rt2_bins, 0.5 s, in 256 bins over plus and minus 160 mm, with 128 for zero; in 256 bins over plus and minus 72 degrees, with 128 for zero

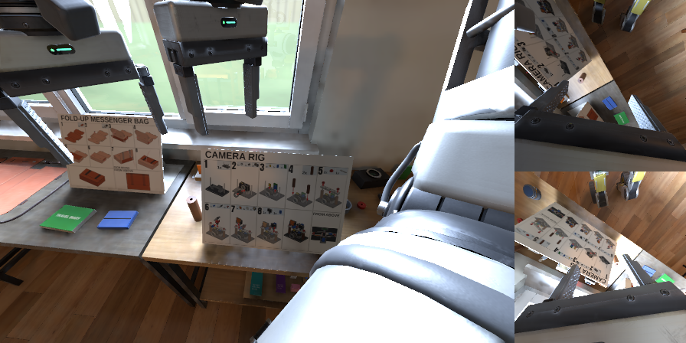R 322 -180 430, 0 0 -100, 0 100 0, 77. L 401 -40 411, 0 0 -100, 0 100 0, 110. Base. Head -40 41. Camera 104 -54 537, 58 -48 -66, -64 -76 0

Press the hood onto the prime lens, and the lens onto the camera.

0 114 75 128 129 127 117 77 128 128 128 128 128 128 0 128 128 128 128 128
